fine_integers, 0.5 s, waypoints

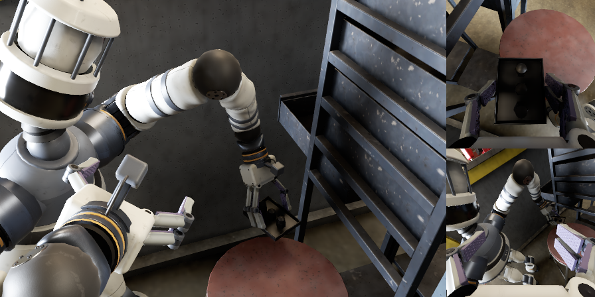R 323 -69 1134, -35 85 -41, 90 17 -41, 120. L 390 315 744, 46 -26 -85, -42 -91 6, 89. Camera 599 -360 1499, -36 70 -61, 89 45 -1
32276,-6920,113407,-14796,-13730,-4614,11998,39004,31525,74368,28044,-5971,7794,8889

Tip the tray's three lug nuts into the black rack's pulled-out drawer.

32273,-6908,113389,-14800,-13734,-4611,12000,33557,42717,77809,29530,-1562,7869,7919
